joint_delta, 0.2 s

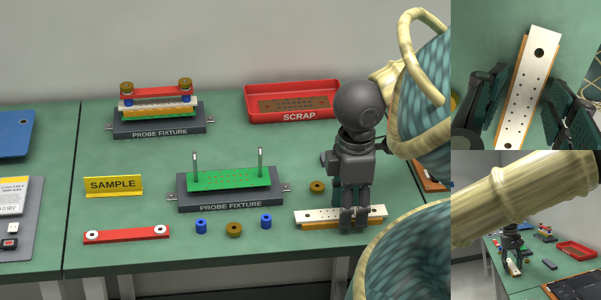R joints 136 57 44 140 -79 -69 11, 481 -231 29, 0 0 -100, -87 50 0, 51. Torso joints 478. Camera -243 524 963, 66 -44 -61, -57 -82 -3

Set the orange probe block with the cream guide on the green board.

R495499495501490506502500
